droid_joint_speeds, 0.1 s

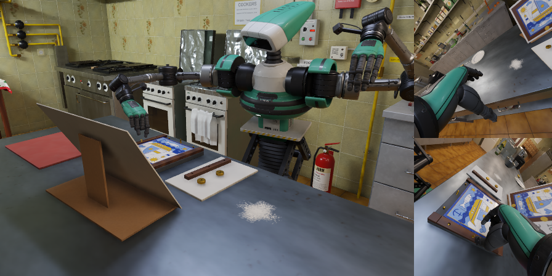R joints 92 77 -80 85 126 -79 -71, 485 -368 73, 0 6 -100, 24 97 6, 20, tips 15 22 124, 15 71 125, 7 44 66, -10 42 59, -22 40 53. L joints 102 99 -46 126 96 -88 29, 379 366 307, 16 0 -99, -99 0 -16, 96, tips 15 12 123, 21 -106 124, 4 -106 125, -13 -107 122, -28 -104 102. Torso joints 218. Base. Camera 1333 482 468, -79 -51 -34, -54 84 -1

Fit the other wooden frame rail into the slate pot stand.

[1.04, -0.12, -1.07, 0.52, 0.11, 0.46, 0.51, 0.74, 0.000, 0.000, 0.000, 0.000, 0.000, 0.000, -0.010, -0.013, 0.029, 0.000, 0.000, 0.000, -0.011, 0.008, -0.003, 0.05, -0.07, 0.09, -0.06, 0.02, -0.12, 0.00, 0.00, 0.000, 0.000, 0.000, 0.000, 0.000, 0.000, 0.000, 0.000, 0.000, 0.000, 0.000, 0.000, 0.000, 0.000, 0.000, -0.028, 0.000, 0.000, 0.00]
